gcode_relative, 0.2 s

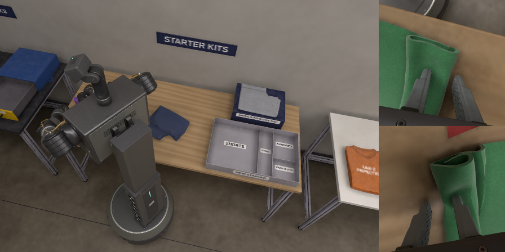R 543 -117 22, -15 -9 -99, -84 -51 17, 30. L 463 31 20, -15 -9 -98, 84 51 -17, 30. Base. Camera -761 376 1681, 36 -46 -81, -74 -67 5

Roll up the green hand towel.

T1 G91 G1 X-0.5 Y-0.5 Z-1.2
T2 G91 G1 X0.3 Y-0.4 Z-0.4
